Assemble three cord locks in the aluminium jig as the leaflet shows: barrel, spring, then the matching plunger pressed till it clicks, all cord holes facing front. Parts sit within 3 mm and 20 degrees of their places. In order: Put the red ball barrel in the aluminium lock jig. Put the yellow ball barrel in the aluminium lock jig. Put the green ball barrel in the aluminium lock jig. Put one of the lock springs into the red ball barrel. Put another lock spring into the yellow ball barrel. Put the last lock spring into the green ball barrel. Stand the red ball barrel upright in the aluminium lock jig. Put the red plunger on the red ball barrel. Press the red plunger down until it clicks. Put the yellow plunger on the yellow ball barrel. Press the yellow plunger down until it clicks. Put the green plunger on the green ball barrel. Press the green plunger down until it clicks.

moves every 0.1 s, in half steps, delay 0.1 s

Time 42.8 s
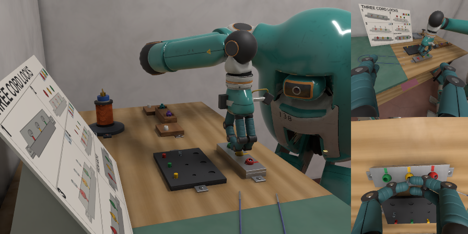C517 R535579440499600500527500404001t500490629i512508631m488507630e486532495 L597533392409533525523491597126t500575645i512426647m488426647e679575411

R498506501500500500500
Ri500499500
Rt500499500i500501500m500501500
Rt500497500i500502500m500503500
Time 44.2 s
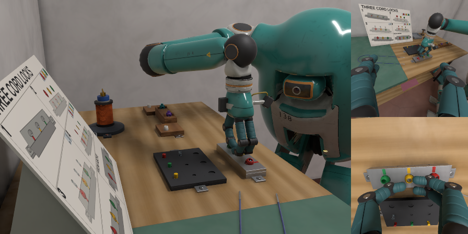C517 R535581439499600499527499404012t500485630i512514631m488514630e486533496 L597533392409533525523491597126t500575645i512426647m488426647e679575411

R487490500
R473490502m500501500
R448492508m500501500
R427494510
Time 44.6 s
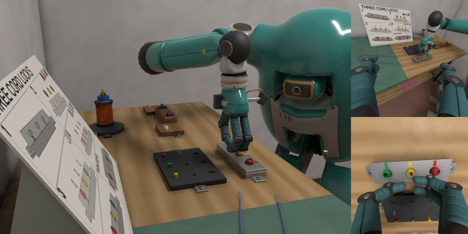C517 R531579440499600499527499404014t500484629i512515631m488514631e485532497 L597533392409533525523491597126t500575645i512426647m488426647e679575411

R411494510
R408496510
R411500510
R418504510e481490543
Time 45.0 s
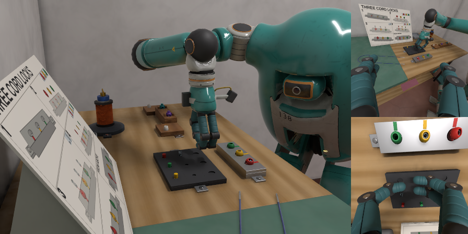C517 R514578442499600499527499404014t500484629i512515631m488515631e479531508 L597533392409533525523491597126t500575645i512426647m488426647e679575411

R438508508
R463510506
R483510502
R494508500
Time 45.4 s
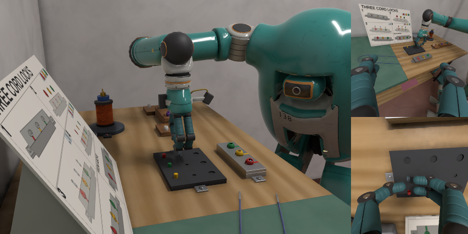C517 R501579444499600499527500404014t500484629i512515631m488515631e476530515 L597533392409533525523491597126t500575645i512426647m488426647e679575411

hold
hold
hold
R498504501
R498510501500500503500
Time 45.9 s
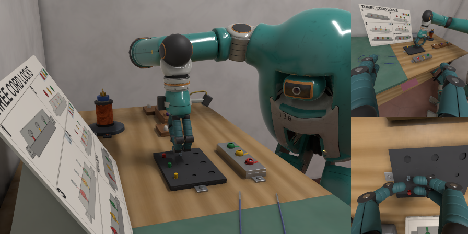C517 R500580444499600499527500404014t500484629i512515631m488515631e476530515 L597533392409533525523491597126t500575645i512426647m488426647e679575411

R498516501
R500518500500500500500
R500518500
R500514500
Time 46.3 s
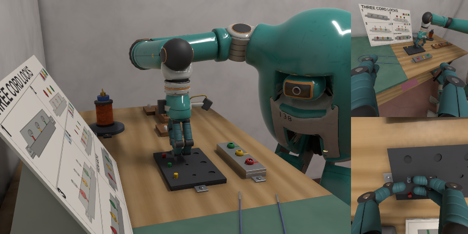C517 R500583444498600499527500404014t500484629i512515631m488515631e476532515 L597533392409533525523491597126t500575645i512426647m488426647e679575411

R500510500
hold
hold
Rt500504500i500496500m500496500
Rt500505500i500495500m500495500
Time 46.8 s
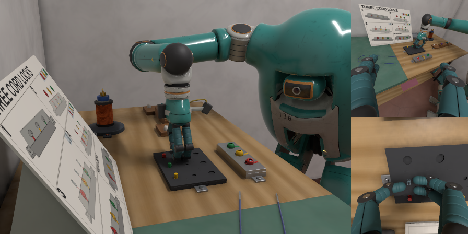C517 R500585444498600499527500404014t500484629i512514631m488515631e476533515 L597533392409533525523491597126t500575645i512426647m488426647e679575411

R500504500
Rt500504500i500495500m500495500
Rt500503500i500495500m500495500
Rt500503500m500495500
